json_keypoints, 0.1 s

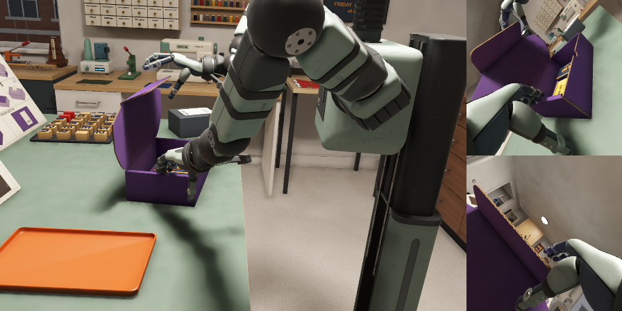R 534 -80 245, 75 20 -63, 61 18 77, 81, tips 13 -10 103, 18 87 105, 4 89 106, -11 90 102. L 430 147 70, 23 -24 -94, -66 67 -33, 81, tips 12 11 103, 18 -89 104, 3 -89 105, -11 -90 102. Base. Camera 251 923 442, 8 -93 -36, -99 -10 5
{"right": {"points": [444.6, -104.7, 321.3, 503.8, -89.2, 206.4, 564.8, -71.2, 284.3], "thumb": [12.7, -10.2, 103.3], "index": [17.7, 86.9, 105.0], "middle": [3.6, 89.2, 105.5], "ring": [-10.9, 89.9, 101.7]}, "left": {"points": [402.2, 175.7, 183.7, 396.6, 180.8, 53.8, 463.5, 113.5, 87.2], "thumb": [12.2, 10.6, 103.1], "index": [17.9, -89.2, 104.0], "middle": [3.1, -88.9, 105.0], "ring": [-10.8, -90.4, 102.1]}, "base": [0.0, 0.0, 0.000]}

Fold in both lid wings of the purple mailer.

{"right": {"points": [444.0, -127.8, 328.3, 501.0, -110.0, 212.7, 562.1, -89.0, 289.8], "thumb": [12.2, -10.0, 103.6], "index": [17.8, 89.1, 104.1], "middle": [3.6, 89.4, 105.5]}, "left": {"points": [403.7, 176.6, 177.7, 397.7, 181.2, 49.4, 459.6, 119.0, 77.4], "thumb": [12.3, 10.6, 103.1], "index": [17.8, -89.0, 104.0], "middle": [3.4, -78.4, 106.9], "ring": [-10.7, -90.5, 102.2]}, "base": [0.0, 0.1, 0.000]}
